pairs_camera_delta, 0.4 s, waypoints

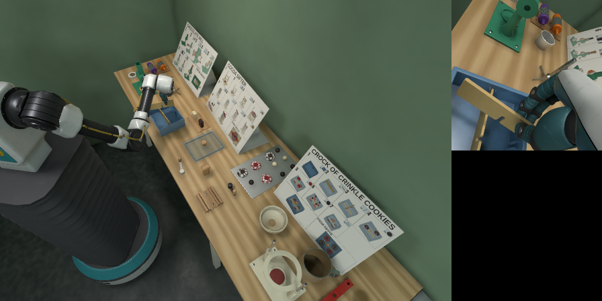R -330 -266 1386, -1 60 80, -32 -76 57, 0, tips 15 40 124, 23 54 125, 6 53 125, -10 43 56, -22 42 51. Base. Camera 1072, 0 -60 -80

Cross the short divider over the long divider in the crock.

position x=-2 y=+5 z=+3 rotation rx=+2.0 ry=-1.0 rz=-0.5 thumb thumb_x=+0 thumb_y=+17 thumb_z=-7 index index_x=-2 index_y=-8 index_z=-3 middle middle_x=-1 middle_y=-8 middle_z=-4 ring ring_x=+0 ring_y=+0 ring_z=+0 little little_x=+0 little_y=+0 little_z=+0 | base forward=+0 left=+0 turn_left=+0.0
